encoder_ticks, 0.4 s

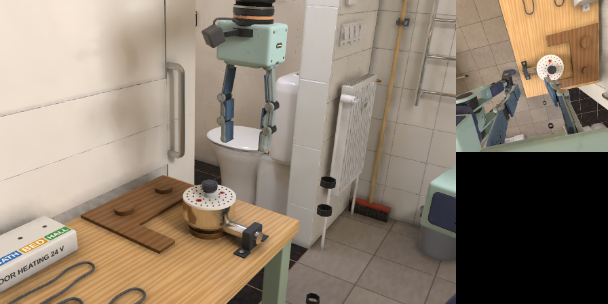R joints -21 19 29 104 -11 59 131, 356 322 210, 1 0 -100, 98 22 1, 60. Torso joints 412. Camera -114 857 454, 64 -67 -36, -71 -70 4
1809,2263,2375,3231,1927,2721,3540,60,412

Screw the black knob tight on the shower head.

done
